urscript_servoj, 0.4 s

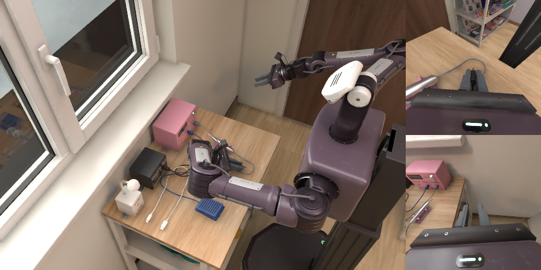R joints 67 121 -90 129 -12 -1 -94, 440 -436 170, 81 13 -57, 16 -99 0, 22. L joints 87 7 -125 73 -33 59 -152, 370 -85 20, -67 -47 -57, -57 82 0, 12. Torso joints 652. Base. Camera 107 792 1309, 28 -57 -77, -90 -43 -1
servoj([1.1705, 2.1065, -1.5739, 2.2530, -0.2065, -0.0185, -1.6363]) # right
rq_move(205) # right
servoj([1.5246, 0.1202, -2.1735, 1.2774, -0.5698, 1.0305, -2.6548]) # left
rq_move(227) # left
set_torso([0.652])
set_base([0.000, 0.000, 0.0000])

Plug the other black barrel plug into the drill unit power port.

servoj([1.5388, 0.1383, -2.1587, 1.3047, -0.5758, 1.0222, -2.6402]) # left
rq_move(255) # left
set_base([0.000, 0.000, -0.0001])
